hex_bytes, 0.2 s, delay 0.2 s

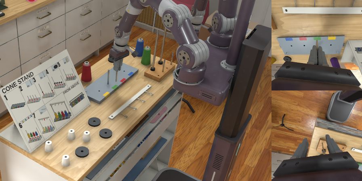R 412 1057 1924, 0 100 0, -11 0 -99, 60. L 3 1066 1657, -6 100 7, -69 1 -72, 7. Base. Camera 1188, 5 59 81, 100 -9 0

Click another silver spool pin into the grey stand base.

7FC8047FF8008008005C97729698427F58067B0FEE800800800
